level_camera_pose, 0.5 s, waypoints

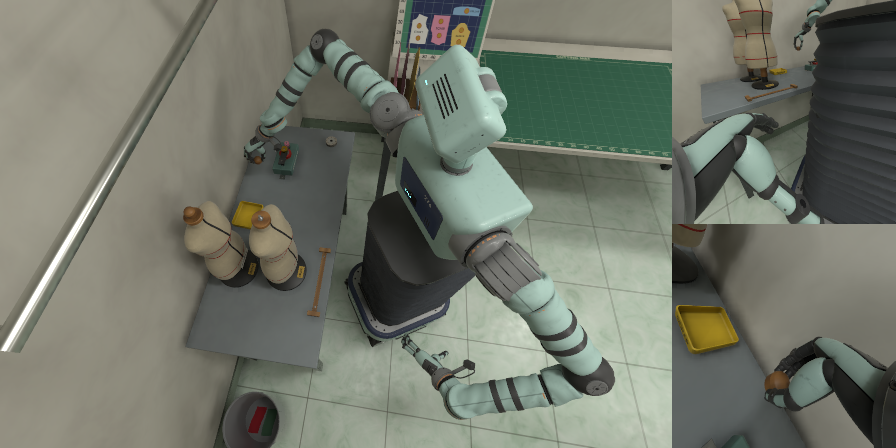R -326 973 787, -1 100 1, -99 -1 -16, 21, tips 13 22 105, 18 55 105, 3 55 105. L 252 1060 127, 25 75 62, 93 0 -37, 81, tips 12 24 95, 18 -102 96, 3 -102 98. Base. Camera 1134, -2 89 46, 100 2 0
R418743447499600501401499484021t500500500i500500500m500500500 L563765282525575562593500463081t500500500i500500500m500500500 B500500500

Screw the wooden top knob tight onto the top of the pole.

R428718407500600499421499438006t503520494i499486496m500493497 Lt499500500i500500499
